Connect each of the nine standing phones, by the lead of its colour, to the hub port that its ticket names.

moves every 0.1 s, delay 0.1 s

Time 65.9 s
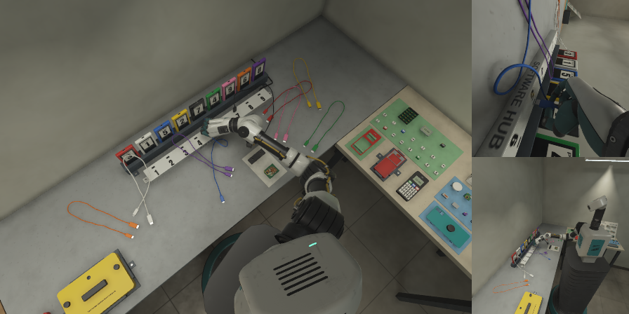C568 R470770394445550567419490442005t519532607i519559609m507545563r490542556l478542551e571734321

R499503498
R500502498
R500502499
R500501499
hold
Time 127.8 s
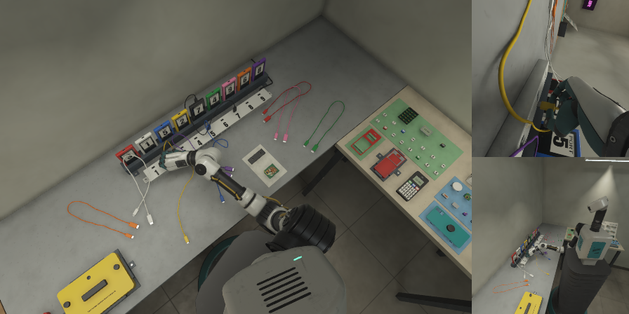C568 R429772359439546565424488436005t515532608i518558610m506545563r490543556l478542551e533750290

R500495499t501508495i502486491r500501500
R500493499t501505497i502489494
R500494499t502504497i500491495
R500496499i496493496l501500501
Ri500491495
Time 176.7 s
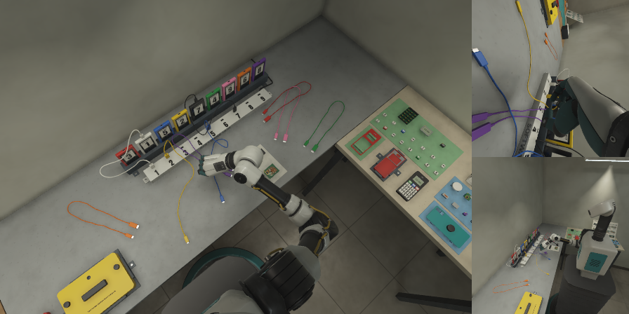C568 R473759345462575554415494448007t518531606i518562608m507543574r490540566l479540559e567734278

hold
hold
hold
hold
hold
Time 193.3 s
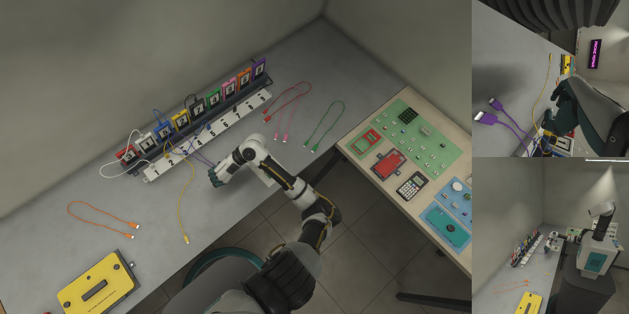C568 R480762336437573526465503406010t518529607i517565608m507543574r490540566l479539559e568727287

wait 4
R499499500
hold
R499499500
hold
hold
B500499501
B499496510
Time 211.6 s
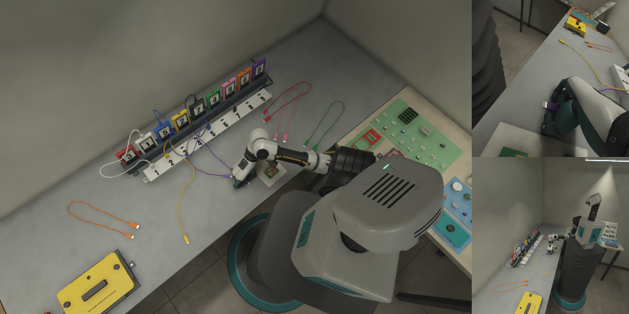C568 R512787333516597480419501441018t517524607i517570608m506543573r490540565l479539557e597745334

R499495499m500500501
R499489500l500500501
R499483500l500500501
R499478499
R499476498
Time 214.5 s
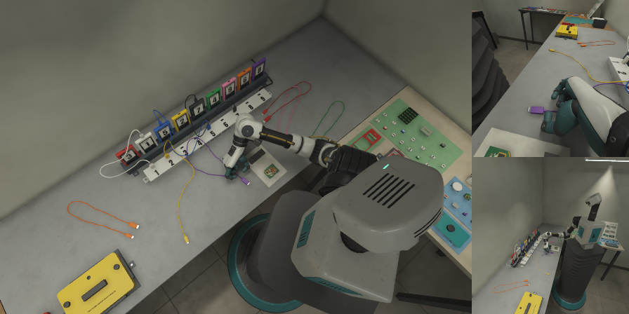C568 R505779339531585457418500442016t517525607i517569608m506543574r490540566l478539559e583742348

R506509494
R508512492
R509512492
R508511493
R506510494
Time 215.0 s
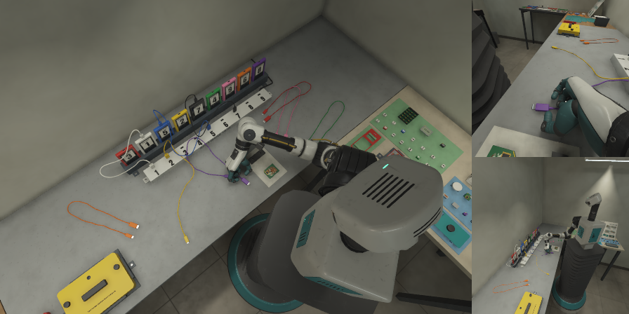C568 R508784337531585457418500442016t517525607i517569608m506543574r490540566l478539559e586743345

R502507496
R501504498
R500502499
hold
hold
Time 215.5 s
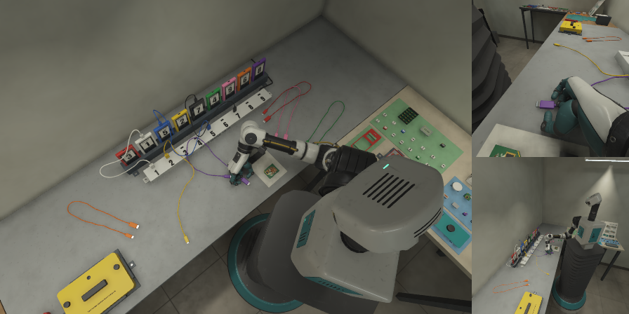C568 R510787336530585457418500442016t517525606i517569608m506543574r490540566l478539559e587744343

Rl501500501
hold
Rt500504500i500495500
hold
Rt500504500
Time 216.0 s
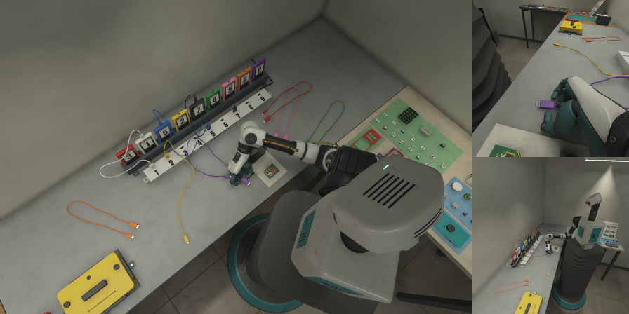C568 R510787336530585457418500442016t517525606i517569608m506543574r490540566l479539560e587744343

Rt500503500i501495500l499500500
Ri501495500
Rt500502500
Rt499503500i500495500
Rt500499500i500499500
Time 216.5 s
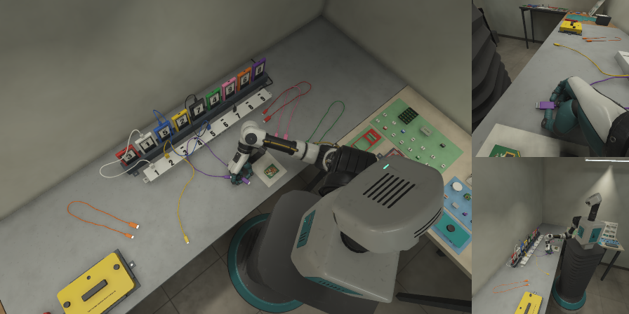C568 R510787336530585457418500442008t518530606i518562608m506543574r490540566l479539560e587744343

Rt500503499i501496498m500500499r500500499l500501499
Rt500507497i501492496m500500497r500500497l501500497
R500501499500500499500t500510496i501490495l501501497
Rm500500497r500500497
Rt500509496i502491496m500500497r500500497l501500497
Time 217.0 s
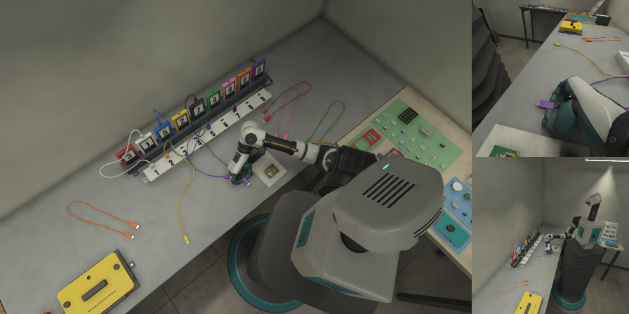C568 R510788335530585457418500442005t518531606i518560607m506543572r490540564l479539557e587744343

Rm500500497l500500498
R501500499t500509496i502490496m500500497r500500497l500500498
R501498499m500500497r500500497l500500498
R500496499
R499491500t500510495i501489495m500500497r500501497l500501498
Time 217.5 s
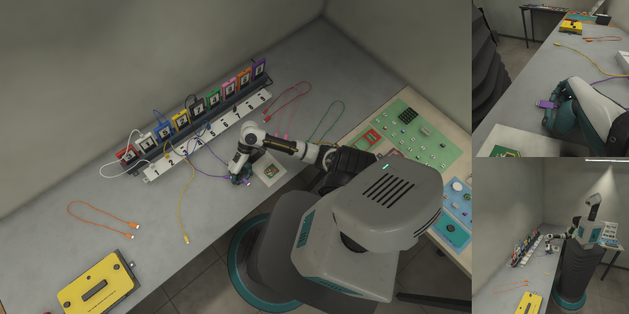C568 R510787336530585457418500442005t519532607i519560608m506543567r491540560l479540554e587744343

R497486501t500507496i501492496m500500497l500501498
R494482504t500505498i501494498m500501498
R492481505i501494497m500501499r499501499l500501499
R492484506
R493488505r499502499
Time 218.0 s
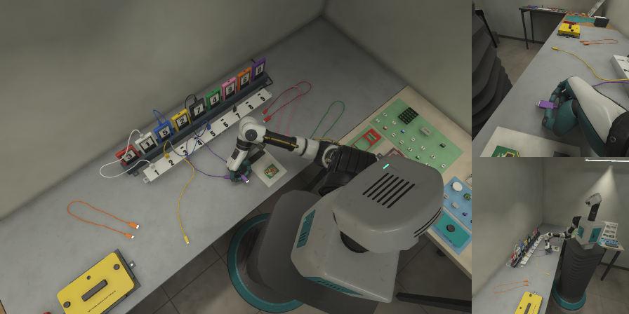C568 R508781337531585457418500442005t518532607i518560609m506544564r490541557l479541552e586742346

R495493502
R498497500
hold
hold
hold
R493493505500500503500
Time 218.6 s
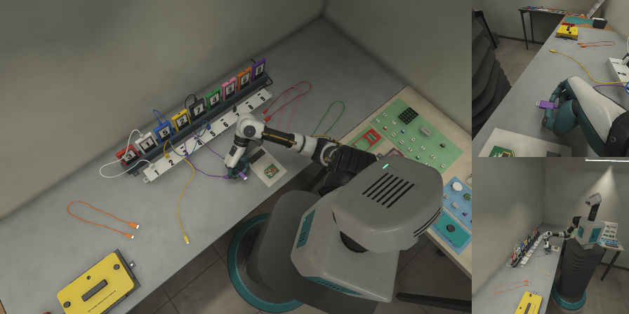C568 R506778339531585457418500442005t518532607i518560609m506544564r490543556l478541551e584741348

R486486512501499507500
R479480519503498512500
R475476524504497516500
R473475528506494519500
R474476529508492520500t499506497i501493497
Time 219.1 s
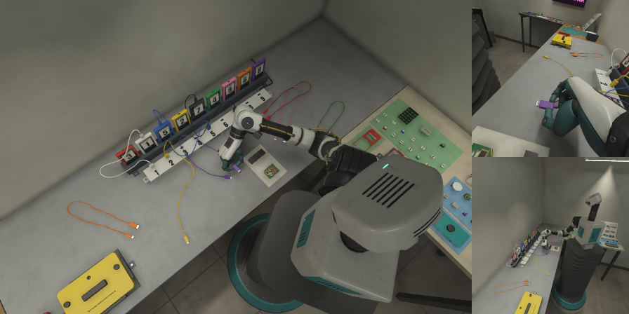C568 R498771346518590461421490440005t518532607i518560609m506544564r490543556l478541551e581738355

R476477527510490517500t499505497i501494497
R479479525511489514500t499506497i501493497m500501499
R484484518510490510500t500505497i501494497
R490490511508493506500
R495495504505496503500m500500501
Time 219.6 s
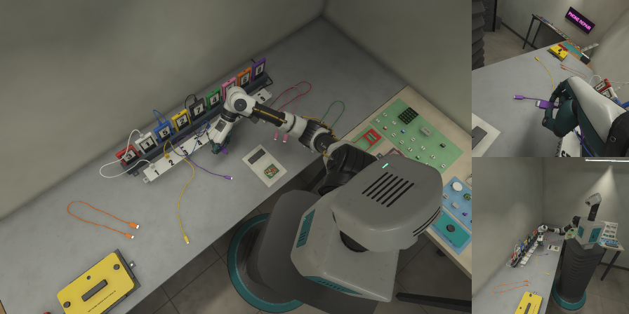C568 R486761361497597477437480425005t518532607i518560609m506545563r490543556l478541551e572733362

R499497501
hold
hold
hold
hold
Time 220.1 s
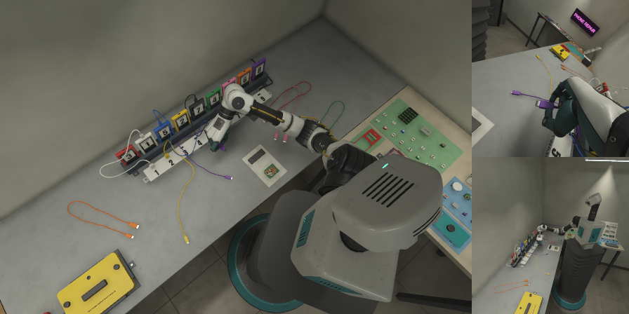C568 R484760363495598481440482422005t518532607i518560609m506545564r490543556l478541551e570733362

hold
R501499498
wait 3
R500498499
hold
B499498495
B497493482
B494488465
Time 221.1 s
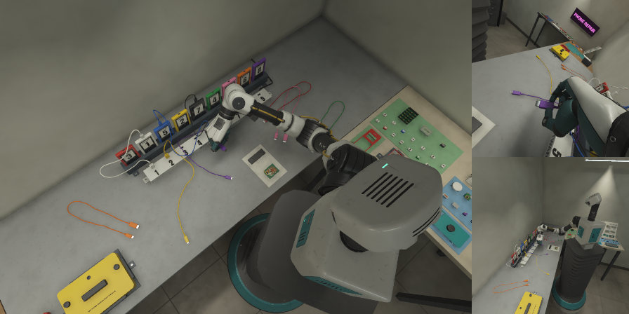C568 R485760363495598481440482422005t518532607i518560609m506545564r490543556l478541551e571733362

B492483450
B490479442
B490479442
B491482449
R497498496500500500500 B494487461
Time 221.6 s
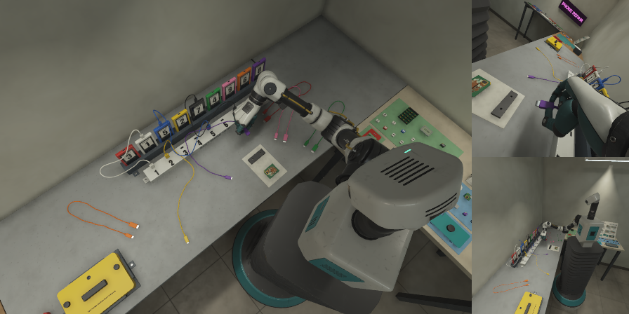C568 R513760382491598482427482434005t518532607i518560609m506545564r490543556l478541551e597732365

B497493479
hold
hold
hold
hold
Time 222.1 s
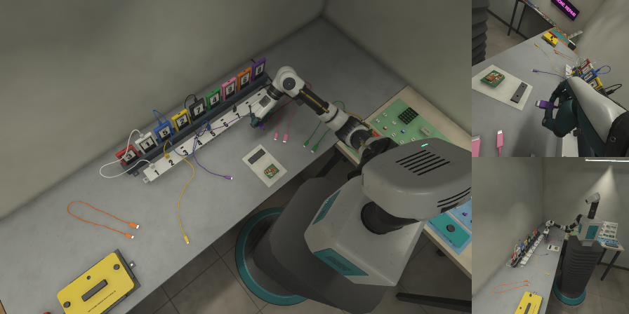C568 R524760387490598483422482440005t518532607i518560609m506545564r490543556l478541551e607733365

hold
hold
hold
hold
hold
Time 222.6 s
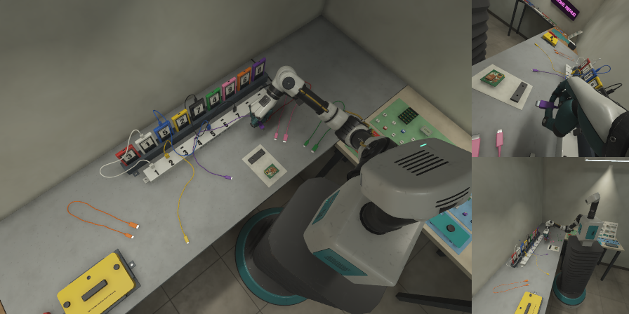C568 R525760388490598483422482440005t518532607i518560609m506545564r490543556l478541551e607733365

hold
hold
R499499509503501507500
R498500520506502515500
R498502530512503521500
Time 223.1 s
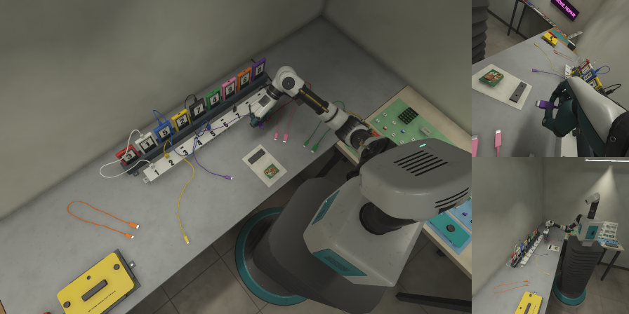C568 R524760389487598484422480440005t518532607i518560609m506545564r490543556l478541551e608732365

R498503536517503524500
R498503538522503524500t500506497i501493496m500500499
R497502538526503521500t501507497i502492496
R496500537529503518500t501508496i502491495
R493500535530504515500t501509496i502490495
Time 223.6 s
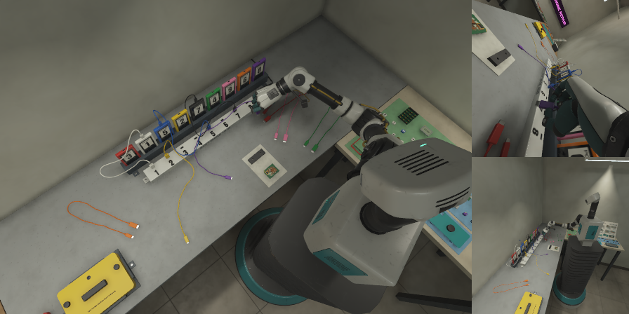C568 R522761409450585516430471435005t518532607i518560609m506545563r490543556l478541551e621725368

R488506531528506513500t500510495i501489494
R483513525525507511500i502489494
R482517516519507509500
R484516508513506506500
R490510502506504503500
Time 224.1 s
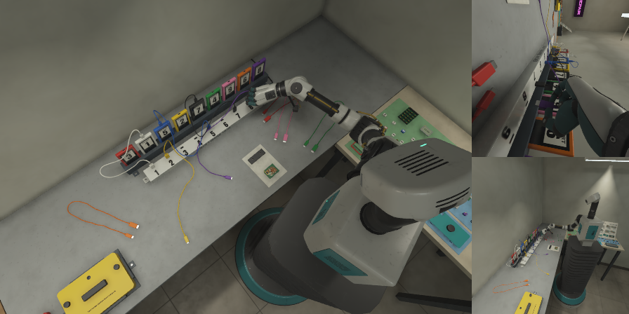C568 R515765426437556555428486432005t518532607i519559609m506545563r490543556l478541551e618731363

R496502499502501501500t500507496i500492496
Rt500505497i500495497
hold
hold
Rt500504498i501494497
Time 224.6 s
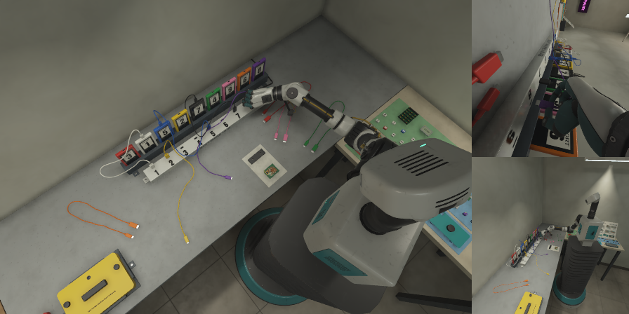C568 R512768427438551560426488433005t518532607i518560609m506545563r490543556l478541551e616734360

hold
hold
R500503499501501501500
R500507499
R500507499
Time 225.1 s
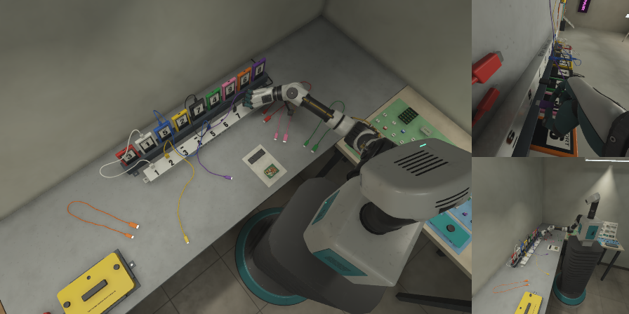C568 R512768427438550560426488434005t518532607i518560608m506545563r490543556l478541551e616735360

R500503499
R500502499
R500503499
hold
Rt500505497m500500501
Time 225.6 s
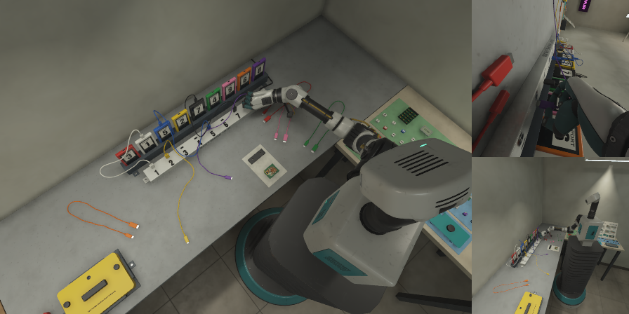C568 R513771427438550561426488434005t518532607i518560608m506545563r490543556l478541551e615735359

Rt500506497i501493497
Rt501507497i502492496
Rt501508496i502491495m500500499
Rt501509496i502490495
Rt501510495i501489494
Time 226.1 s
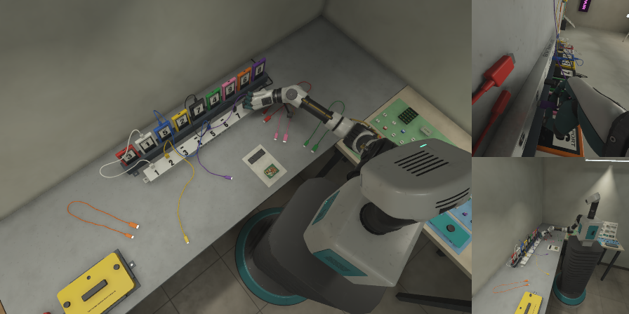C568 R513772427438550561426488434005t518532607i519560608m506545563r490543556l478541551e615735359

hold
hold
hold
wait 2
R499500499t502512494i503487493m500500501
R499502499t503520488i505480487r500500501
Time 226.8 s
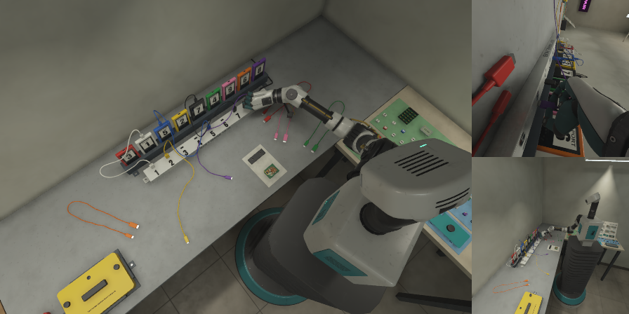C568 R513772427438550560426488434005t518532607i518560608m506545563r490543556l478541551e615735359

R500504500500500501500t504526483i506475482
R500506500r500500499
R500507500i506475481r500500499
R500509500499501500500m500500499
R500510500
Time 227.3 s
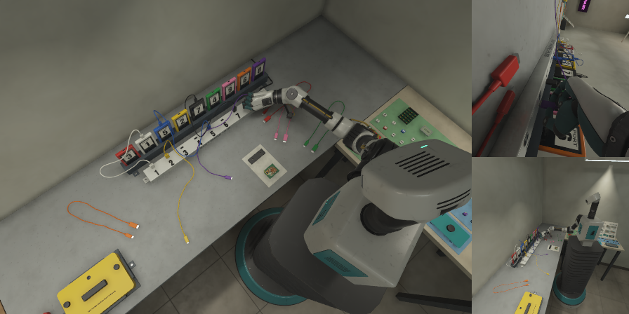C568 R513773427437549561426487434005t517533606i518560609m506545563r490543556l478541551e614736359

R500508500
R499506499
R499505499
hold
hold
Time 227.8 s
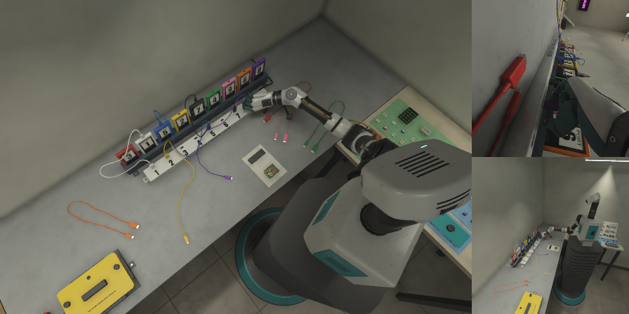C568 R513775428437549561426486434005t517533607i518560609m506545563r490543556l478541551e613736359

R500501499500500500500t504520488i505479487
R500499499t501507497i501492497
R500498499t500499500i500501500
Rt500497500i500503500
R499496500501501501500t500494500i500505499
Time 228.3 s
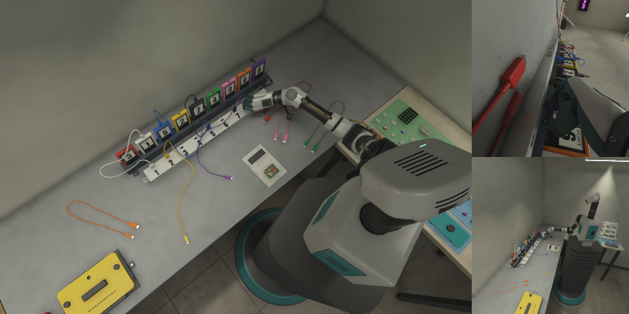C568 R513775427437549561426486434006t517532607i518561609m506545563r490543556l478541551e614736359

R499493500502502500500t500493501i499506499m500499505r500499502l500499502
R499490499502503500500t500497500m500499506r500498506l500498505
R499490499502503500500i500502500m500500506r500499504l500499504
R500490500502503500500t500502499m500500506r500499503
R500490500502502499500i500499500m500500505r500500502l501500502
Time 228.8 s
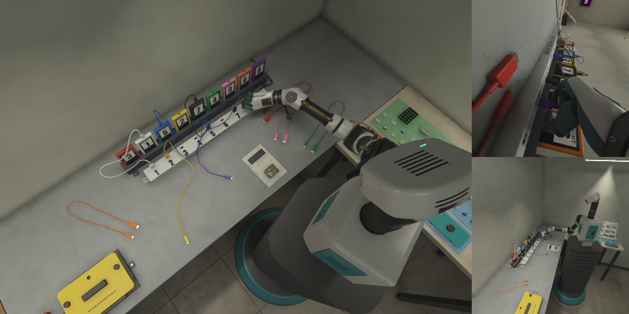C568 R513772428440547565423488437014t517527607i517567608m506544569r490541561l478540555e615736358

R500491500502502499500m500499504
R499491499502502500500r500500502l500500502
R499494499502502500500m500500501r500500502l500500502
Rm500500501r500500502
Rr500500502
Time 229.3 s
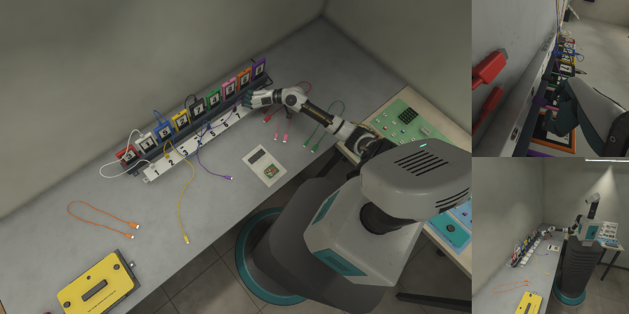C568 R513768429443546568421491439012t517528606i517567608m506543573r490541564l478540558e616737356

Rl501500501
Rr500499501
R500499498501499501500t501505500i501494499
R501499497503497502500l500499501
R501499497503497502500i501495500
R501499498502499501500i500495500
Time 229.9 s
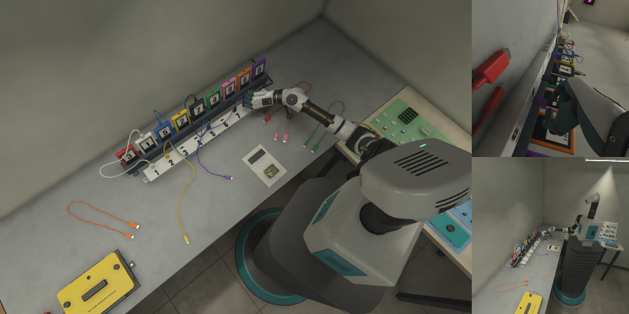C568 R513769428440543568423491437005t518532606i518562607m506543574r490540566l479539560e617736357

R500499499i500495500
Rt500501500i501495500
Rt500503500i501495500
Rt500503500i501495500
Rt500504500i499500500
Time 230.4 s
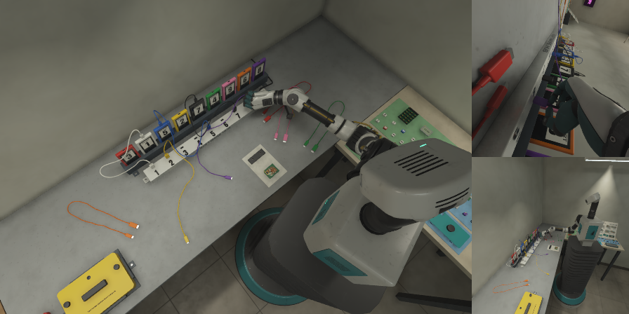C568 R513769428440542568423491437000t518535606i519556608m506543574r490540566l479539560e617736357

R500499499t500503500
Rt500503500i500501499
Rt500503500
Rt500504500
R499498499500500499500t500504500
R497498498501500495500t500501499i500498499l500500499
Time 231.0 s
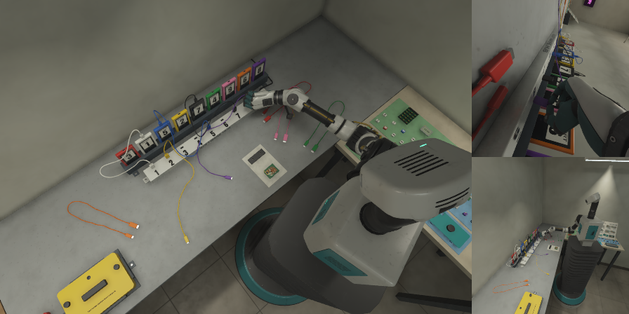C568 R514769428440542568423491437000t518539607i519557608m506543574r490540566l479539560e617736357

R495498498502500492500t501503497i501494497m500500497r500501498l501501498
R496499498501500493500i501495498r500500497l501500497
R498500499i501495498m500500497r500500497l501500497
R499502499t500505498m500500497r500500497l500500497
R500505499t500505497i500494497m500500497r500500497
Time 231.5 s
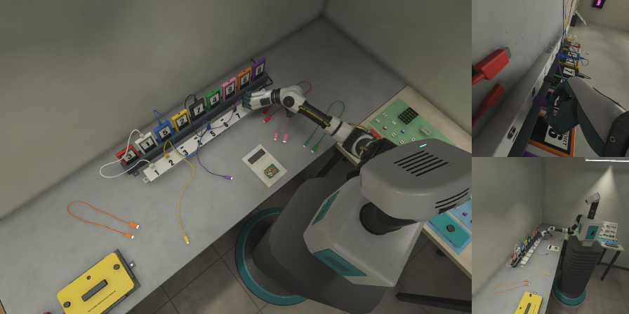C568 R512769428443546569422499437000t518540606i519555608m506543571r490540563l479539557e614738356

R500507499t501506497i501494497m500500497r500500497l501501498
R500509499m500500497r500500497l501501498
R500509499
R500511499m500500497r500501497l500500498
R501512499
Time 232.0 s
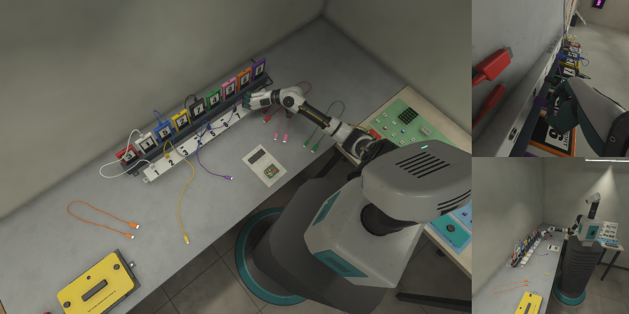C568 R512769428443545569422499437000t517540606i519555607m506544567r490540559l479540554e614738355

R501513499m500500497l500501498
hold
Rm500501498r499501499l500501499
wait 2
Rm500501500r500502499l500501499
R501514499
hold
R501515499
